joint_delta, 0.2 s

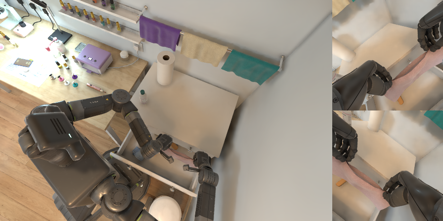R joints 67 85 -83 111 91 -39 -3, 401 -356 385, -10 10 -99, 89 46 -4, 2, tips 17 42 123, 21 59 126, 3 57 125, -12 52 122, -28 54 110. L joints 71 -12 -93 95 35 -101 114, 345 -189 385, -3 -14 -99, -99 -16 5, 0, tips 17 -45 122, 22 -59 126, 4 -56 125, -12 -51 122, -28 -53 109. Torso joints 292. Base. Camera 148 -302 1397, 33 25 -91, 69 -73 5

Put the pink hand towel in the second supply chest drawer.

R472489483486485516493498t502523489i499484494m501492496r500499500l500501500 L463500482484481529502500t501479489i499517493m501507497r500500500l500500500 B500500500
